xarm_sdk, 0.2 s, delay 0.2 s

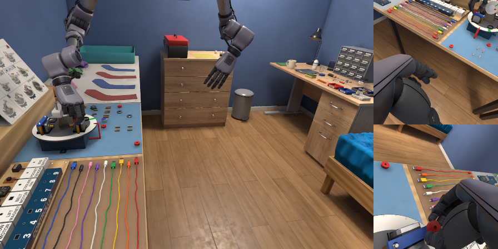R 323 -383 139, 1 -8 -100, 78 63 -4, 16, tips 15 31 124, 22 61 125, 5 63 125, -11 40 59, -27 38 54. L 180 211 268, -53 -26 -81, -77 55 32, 96, tips 15 12 123, 26 -105 124, 5 -106 125, -16 -106 122, -40 -102 103. Base. Camera 1215 -127 568, -87 19 -46, 19 98 5
right.set_servo_cartesian([323.4, -382.5, 139.2, -177.7, 4.1, 129.2])
right.set_gripper_position(138)
right.move_thumb(14.8, 31.5, 123.5)
right.move_index(21.7, 60.9, 124.8)
right.move_middle(5.0, 63.2, 124.6)
right.move_ring(-11.5, 40.3, 59.0)
right.move_little(-27.2, 38.0, 53.9)
left.set_servo_cartesian([179.5, 210.9, 268.4, 158.2, -29.6, -114.5])
left.set_gripper_position(850)
left.move_thumb(15.0, 12.0, 123.1)
left.move_index(25.9, -105.4, 124.4)
left.move_middle(5.0, -106.2, 125.3)
left.move_ring(-16.1, -106.3, 121.7)
left.move_little(-39.7, -102.0, 103.2)
base.move(0.0, 0.0, 0.0)

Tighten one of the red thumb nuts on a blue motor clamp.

right.set_servo_cartesian([325.1, -382.2, 139.2, -182.8, 6.2, 82.4])
right.set_gripper_position(7)
right.move_thumb(17.4, 47.1, 118.7)
right.move_index(20.7, 52.9, 122.8)
right.move_middle(5.0, 54.9, 121.5)
right.move_ring(-11.6, 42.1, 55.7)
right.move_little(-27.4, 39.8, 50.9)
left.set_servo_cartesian([179.9, 210.7, 268.5, 158.2, -29.6, -114.5])
base.move(0.0, -0.1, 0.0)
